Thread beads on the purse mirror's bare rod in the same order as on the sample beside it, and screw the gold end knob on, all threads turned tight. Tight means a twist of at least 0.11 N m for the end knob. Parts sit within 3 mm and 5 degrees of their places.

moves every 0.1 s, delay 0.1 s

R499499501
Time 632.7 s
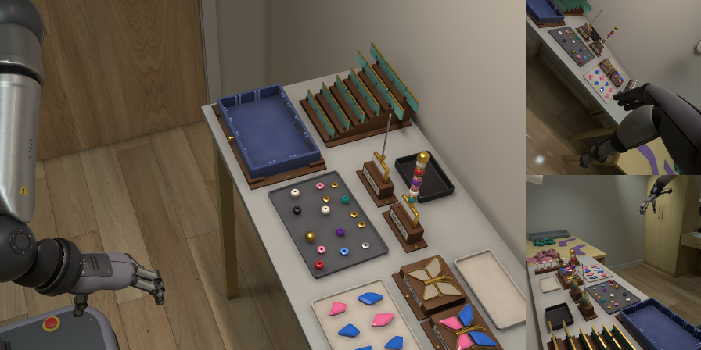C548 R456687368500600500593500536080t513490603i518589604m503590605r489590602e423623426

Rm500499500
Ri498500500m500484499r500491501
Ri496500500m500463488r500464495
Ri496500500m501454468r502447472
Rm502466464r502458456
Rm501485474r502482465
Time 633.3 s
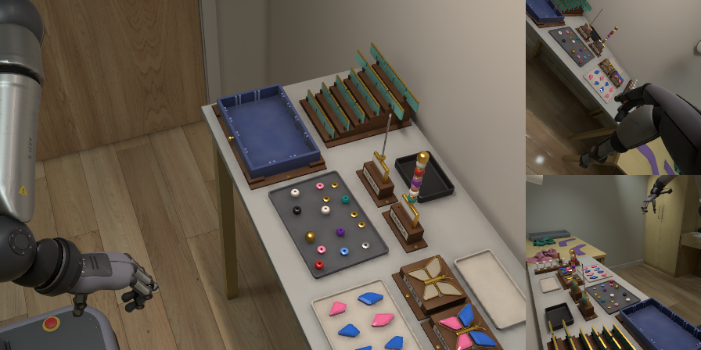C548 R456687368500600500593500536064t513490603i514589604m504544583r490542586e423623426

Rr501497483
Rm500499494r500499494
Rr500500495
B504500500
B513500501
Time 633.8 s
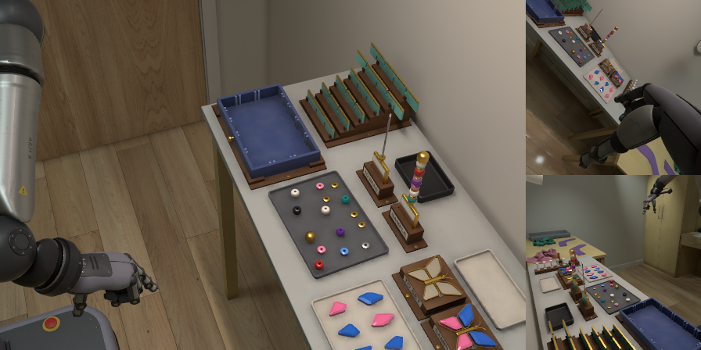C548 R456687368500600500593500536060t513489603i513588604m505536563r492533556e423623426

B526500501
Rm500500499 B538501502
B548501503
B556501503
B561500503
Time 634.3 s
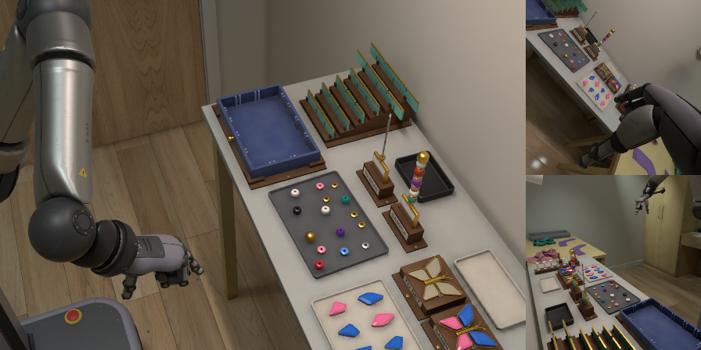C548 R474687375500600500593500537060t513489603i513588604m505536562r491533555e438624433

B563501503
B562501504
B558501504
B552500503
R498499500 B544500502
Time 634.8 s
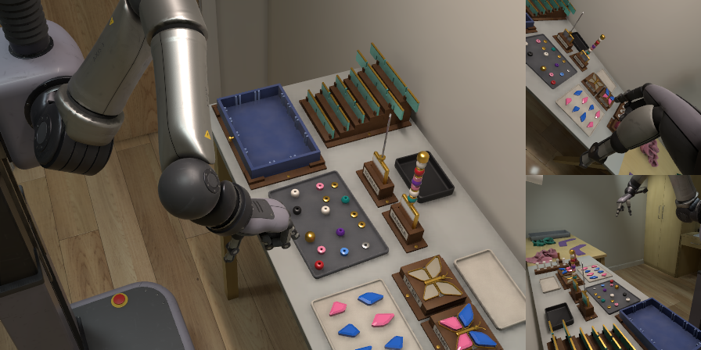C548 R506687390500600500592500538060t513489603i513588604m505536562r491533555e469623446

B533500502
B520501501
B508500500
hold
hold
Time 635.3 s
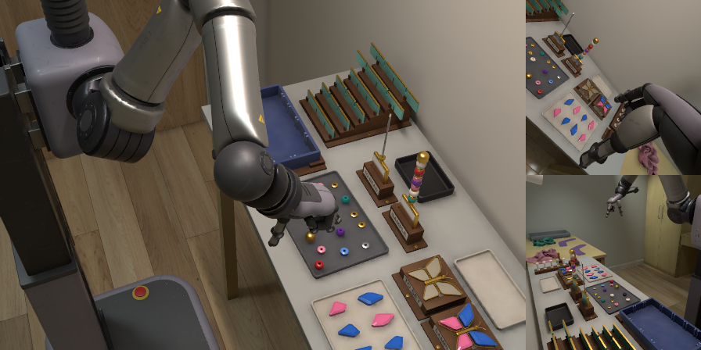C548 R517687395500600500592500539060t513489603i513588604m505536562r491533555e483623452

hold
hold
hold
hold
hold
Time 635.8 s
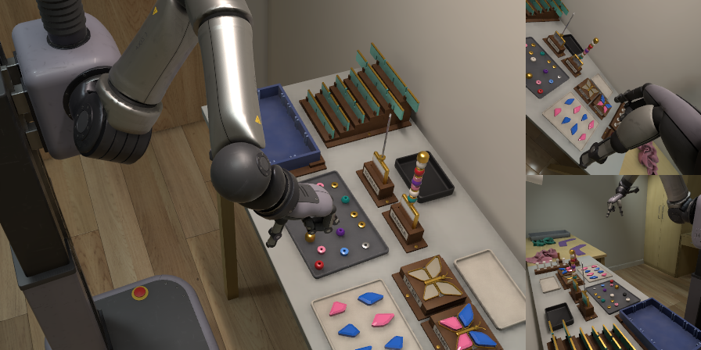C548 R518687395500600500592500539060t513489603i513588604m505536562r491533555e483623452

hold
R500501501
R502504502500498498500
R505508503501496496500
R508513504502494494500
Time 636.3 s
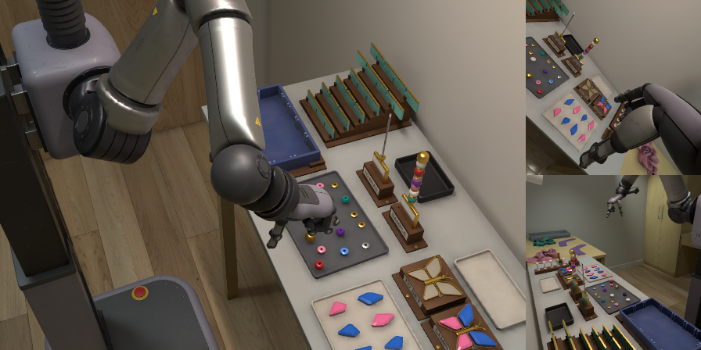C548 R518688395501600500592499540060t513489603i513588604m505536562r491533555e483624452

R512518505502492492500
R515523507502491490500e500498479
R518527511503489487500e499497475
R521530516503489485500e499498470
R524531520503488482500e500499467
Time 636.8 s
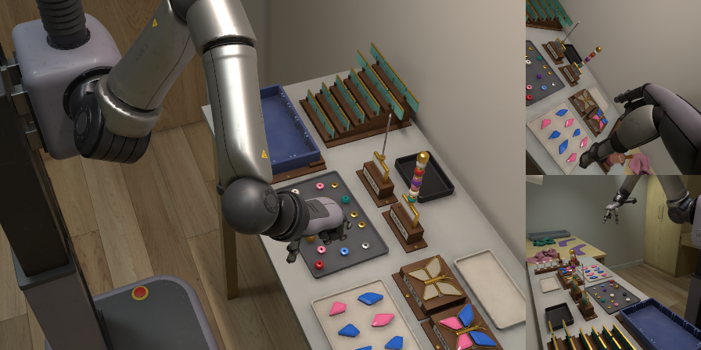C548 R525698398515599505584484551060t513489603i513588604m505536562r491533555e484623445

R527532526503489480500e500501464
R528531533503490478500e499503461
R530527540503492476500e497505459
R531522547503493475500e496508457
R531515553503495474500e496511455
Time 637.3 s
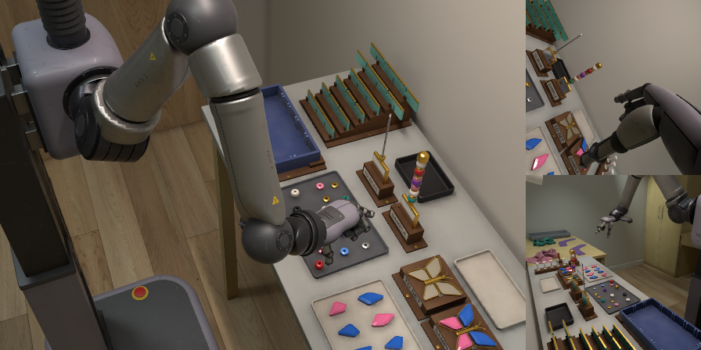C548 R539711412544588514566457562060t513489603i513588604m505536562r491533555e484623429

R530507560503496474500e495514454
R528496565502498475500e494517453
R525485568502500476500e493520454
R520475568503504478500e495523458
R515468564503507482500e496526462
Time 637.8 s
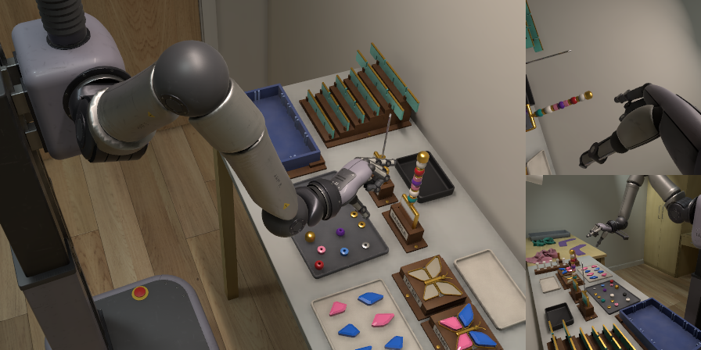C548 R553710442576562519541432561060t513489603i513588604m505536562r491533555e481632405

R508462559503509486500e497528465
R503462551501510492500e498526471
R499471540499510500500e500518483
R496485530496509509500e502507495
R492497525495507515500e503499503
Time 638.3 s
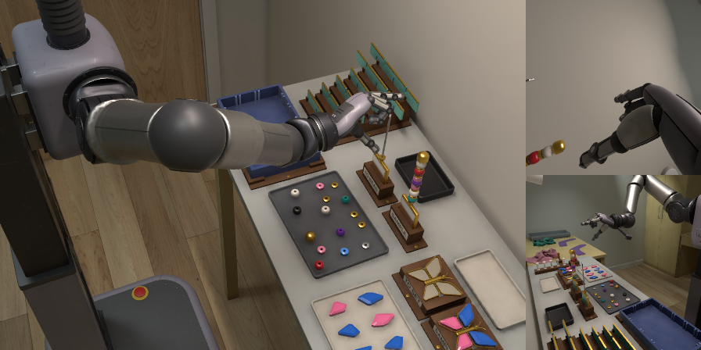C548 R556696461584554509541427554060t513489603i513588604m505536562r491533555e480640395

R487504525494504518500e503496506
R481506526494502520500e503495507
R477506526495500520500e502495507
R477506521498502521500e502496506
R484505509504509520500e502498504
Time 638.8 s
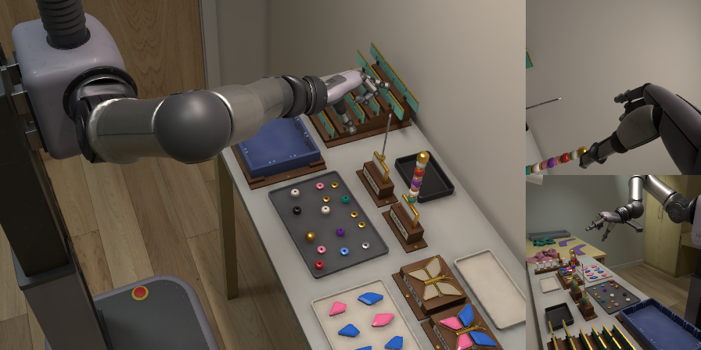C548 R547699473563578499564449557060t513489603i513588604m505536562r491533555e482638398

R492504496508519520500e502499502
R497504487511525520500e502500502
R496506485510526520500e502501501
R493506487509525519500e502501501
R489506489508523518500e502501501
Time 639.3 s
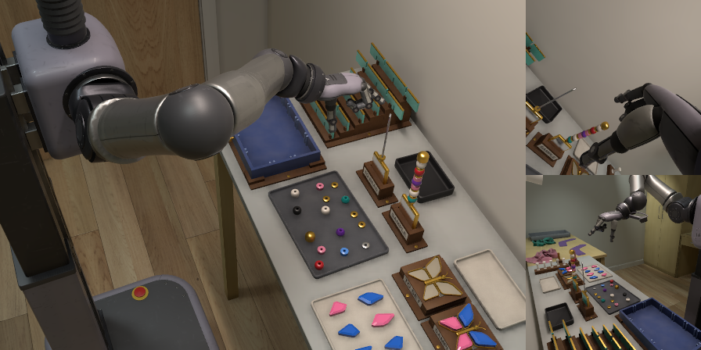C548 R544702468536593495591467525060t513489603i513588604m505536562r491533555e483638399

R487505492507520517500e501500501
R485505494506518516500e501500501
R485504496505515515500e501500501
R485503497504513514500e501500501
R487502498503510512500e501500500
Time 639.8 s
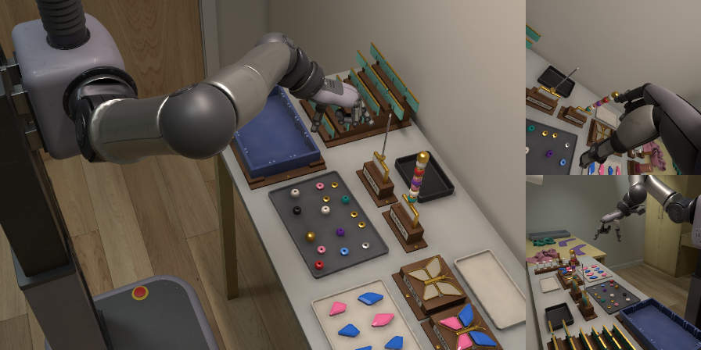C548 R537704465511599498599489496060t513489603i513588604m505536562r491533555e483638400

R489501499502508509500
R491500500502506507500
R493500501501504505500
R496500501
hold
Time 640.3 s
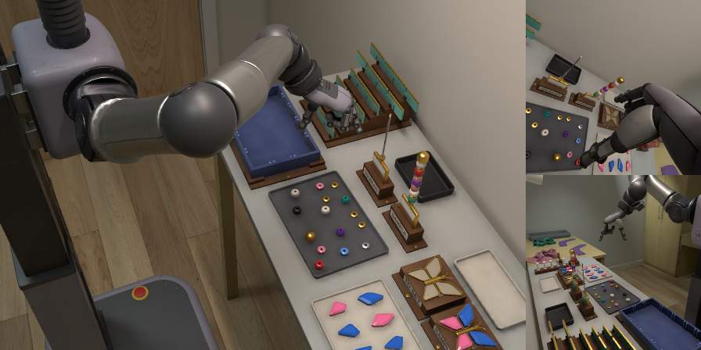C548 R533705465500600500599500488060t513489603i513588604m505536562r491533555e483638400

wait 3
R499499502
hold
hold
R499499501
hold
hold
R501507503500502500500t500505501i499495501e507507501
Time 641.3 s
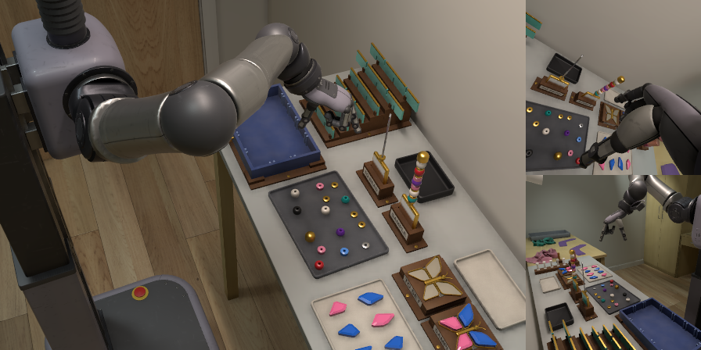C548 R533705465500600500599500487060t513489603i513588604m505536562r491533555e484638400

R503514504500504500500t500509500i499489496e514511504
R506522506500506500500t500512495i500488491e518509511
R507526507500508500500t500513488i500491487
R507528508500509500500t500511487i500492489
R507528508500509500500t501511492i501490495
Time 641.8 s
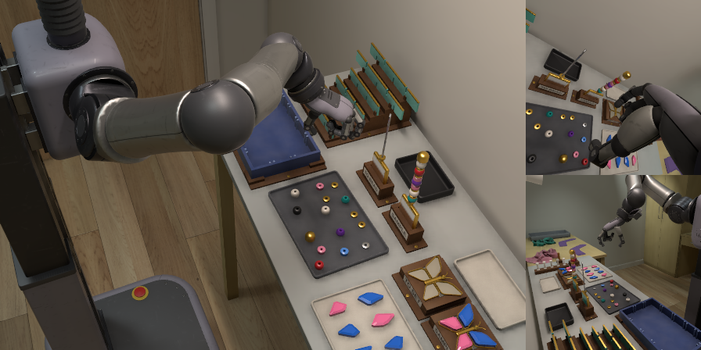C548 R535713467500600500598500479035t513506596i513572595m505536562r491533555e489640404

R507528507500509499500t501511496i501489498
R507528507500510499500t501510499i501495500e517501527
R506527507500510500500t500504500i501495500e516502528
R506527507500511500500
R506528507500511500500t500499500
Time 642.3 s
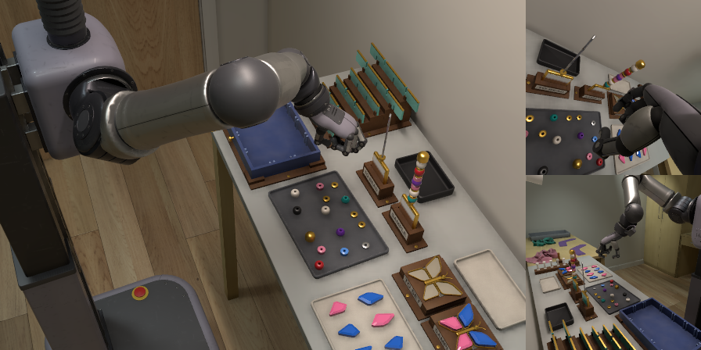C548 R538725470500600500594500465017t514518591i514560592m505536562r491533555e497641415

R507528507500511500500t500501500
R507527507500511500500
R507527507500511499500t500503499i500496499r500500499
R506527507500511499500i499500500r500501500
R506528507500511500500t500501500
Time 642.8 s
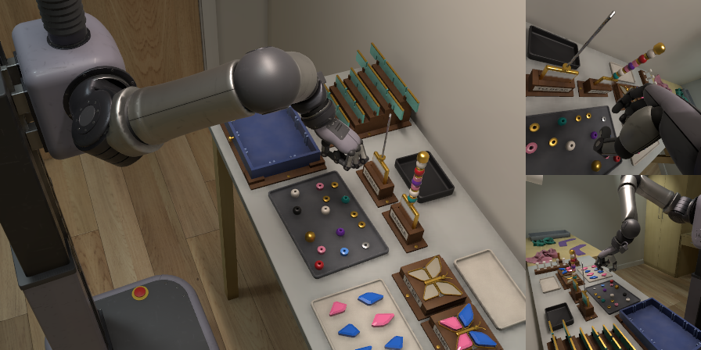C548 R542738473500600500586500449014t514520591i514556591m505536562r491534555e504646427

R506528507500511500500i500502500r500500501
R506528507500510500500
R505528506500510499500
R503528505501510500500
R502528504501509500500
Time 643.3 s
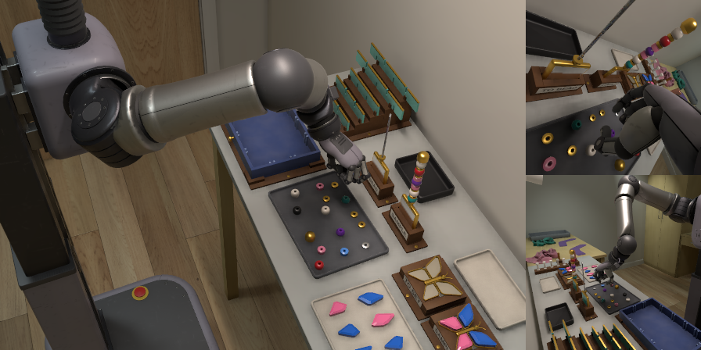C548 R545751475500600500577500436014t514521591i514558591m505536562r492534556e510655437

R502528503500509500500
R501526502500507499500
R500523501500506499500
R499515501
R499506500500502500500
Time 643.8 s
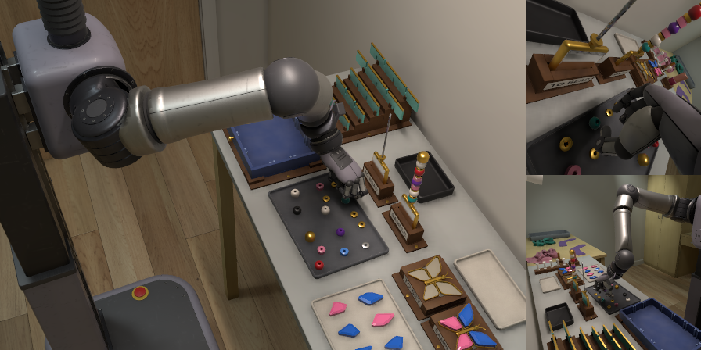C548 R546763476500600500569500427014t514521591i514558591m505536562r492534556e512664444

hold
hold
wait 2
R499507501
R499513501
R499517501
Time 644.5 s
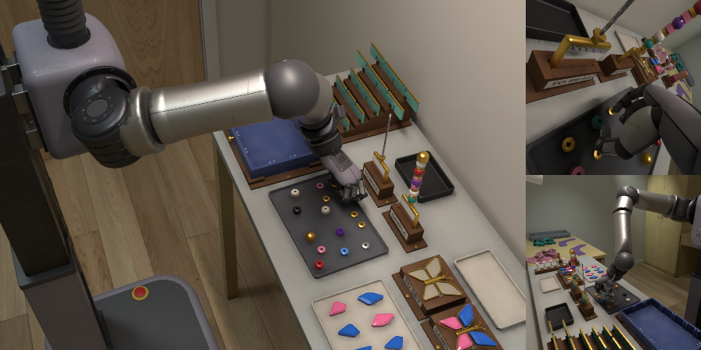C548 R546765476500600500568500426014t514521591i514558591m505536562r492534556e513667445

R499514501
R499511500
R499507500
hold
R499501501
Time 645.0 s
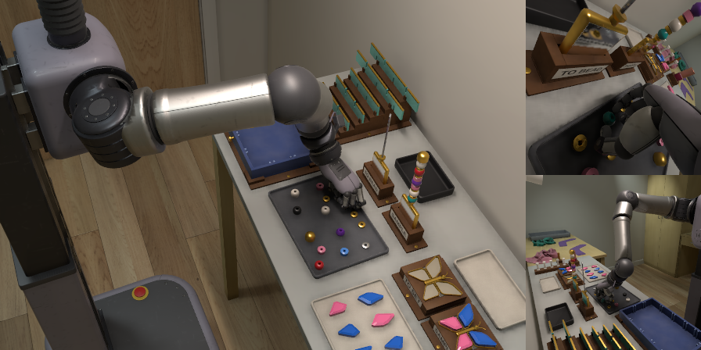C548 R546771476500600500568500426014t514521591i514558591m505536562r492534556e513670447

hold
Rt501505500i501495500
hold
Ri500495500
R499499500i500495500
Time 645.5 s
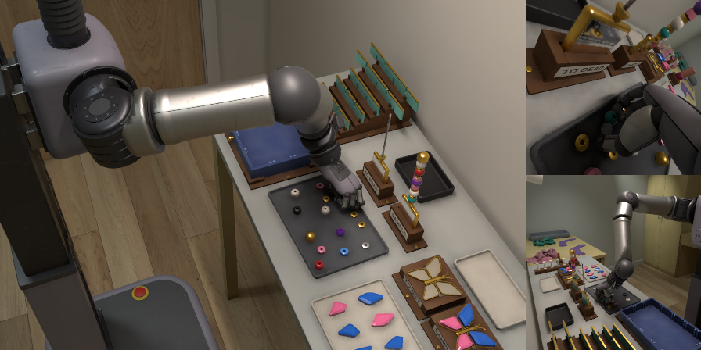C548 R546771476500600500568500426008t515525591i515554591m505536562r492534556e514670447

Ri500495500
Rt499499499i500499499r500500499
Rt500502498i501497498m500500498r500500498
Rt500505497i501496497m501500497r500500497
R499497501
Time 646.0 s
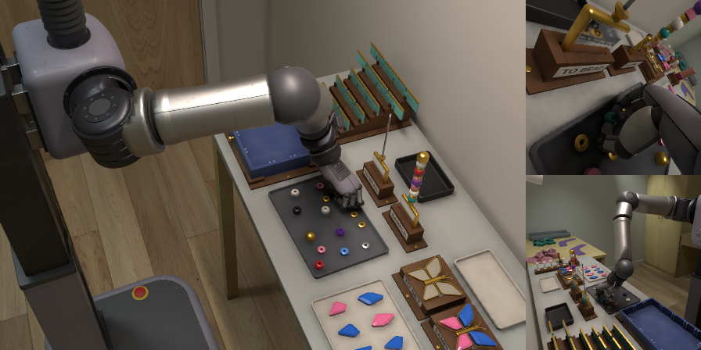C548 R546771476500600500568500426007t514525590i515552591m505536561r492534554e514670447

R499493501t501506498i501494498m500500497r500500498
R499485501r500500498
R499476500m500500497r500500498
R500464501500499500500r500500498
R502451502
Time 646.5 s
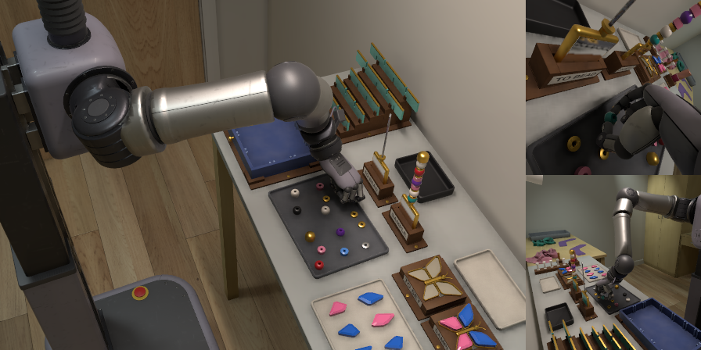C548 R546765476500600500568500426005t515526590i515551591m505536557r492534551e513667446

R503442503499498500500m500500498r500500498
R505437504499497500500
R506436505499497500500
R507436505500497500500i501494497m500501498r500501498e487472482
R509437507500497500500
